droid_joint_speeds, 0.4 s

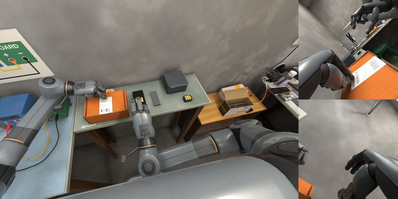R joints 25 38 -92 115 -77 -97 105, 400 -19 161, 91 -1 -42, 42 -3 91, 50, tips 17 13 124, 27 80 125, 6 80 125, -13 40 66. L joints 24 42 -27 69 -62 73 80, 542 136 93, 7 -51 -86, 4 86 -51, 0, tips 13 -49 121, 24 -50 125, 6 -44 72, -13 -40 65. Torso joints 729. Base. Head -12 55. Camera 120 -15 621, 56 -11 -82, -20 -98 0

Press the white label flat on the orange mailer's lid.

[0.00, 0.00, 0.00, 0.00, 0.00, 0.00, 0.00, 0.48, 0.000, 0.000, 0.000, 0.000, 0.000, 0.000, 0.000, 0.000, 0.000, 0.000, 0.000, 0.000, 0.00, 0.00, 0.00, -0.01, 0.00, 0.01, -0.01, 1.00, -0.003, 0.005, 0.000, 0.000, -0.008, 0.003, 0.000, 0.001, -0.007, 0.000, 0.000, -0.005, 0.000, 0.000, 0.000, 0.002, 0.00, 0.00]
